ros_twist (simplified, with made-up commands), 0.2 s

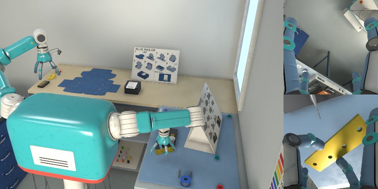R 378 -385 60, -1 0 -100, -87 -50 0, 31, tips 0 -22 111, 80 0 120, 0 22 111, -76 0 121. L 416 309 486, 0 0 -100, 0 -100 0, 126, tips 0 73 123, 73 0 123, 0 -73 123, -73 0 123. Base. Camera -902 -548 1175, 85 19 -49, 22 -98 0

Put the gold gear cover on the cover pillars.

right_twist: {linear: {x: 0.039, y: -0.009, z: 0.054}, angular: {x: 0.00, y: 0.00, z: 1.40}}
right_gripper: {position: 0.016}
right_thumb: {thumb_x: 0.000, thumb_y: 0.000, thumb_z: 0.000}
right_index: {index_x: 0.000, index_y: 0.000, index_z: 0.000}
right_middle: {middle_x: 0.000, middle_y: 0.000, middle_z: 0.000}
right_ring: {ring_x: 0.000, ring_y: 0.000, ring_z: 0.000}
left_twist: {linear: {x: 0.000, y: 0.000, z: 0.000}, angular: {x: 0.00, y: 0.00, z: 0.00}}
left_gripper: {position: 0.126}
left_thumb: {thumb_x: 0.000, thumb_y: 0.000, thumb_z: 0.000}
left_index: {index_x: 0.000, index_y: 0.000, index_z: 0.000}
left_middle: {middle_x: 0.000, middle_y: 0.000, middle_z: 0.000}
left_ring: {ring_x: 0.000, ring_y: 0.000, ring_z: 0.000}
cmd_vel: {linear: {x: 0.000, y: 0.000}, angular: {z: 0.00}}
